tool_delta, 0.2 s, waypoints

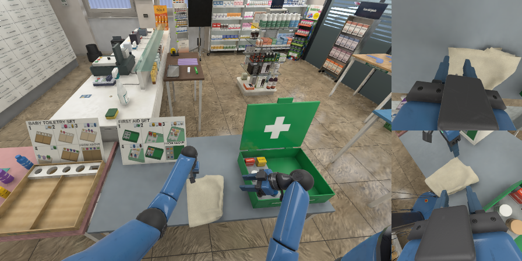R 220 656 359, -68 66 31, 42 0 91, 45. L -30 797 478, 0 100 8, 100 0 -1, 36. Base. Camera 1649, 0 68 73, 100 0 0

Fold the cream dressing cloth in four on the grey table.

R501504496499502502500 L507499501501500494500 B500500500
